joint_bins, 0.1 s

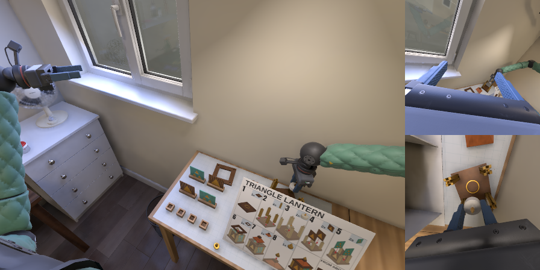R joints 88 43 -120 105 -101 60 -36, 708 -217 144, 0 -1 -100, 98 19 -1, 36. L joints 5 40 45 115 -72 79 -25, 587 609 607, 70 -71 -7, -69 -70 19, 110. Torso joints 902. Base. Camera 143 30 868, 70 23 -67, 31 -95 0

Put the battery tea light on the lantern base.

123 125 127 123 125 126 127 75 128 128 128 128 128 128 128 255 128 128 128 128
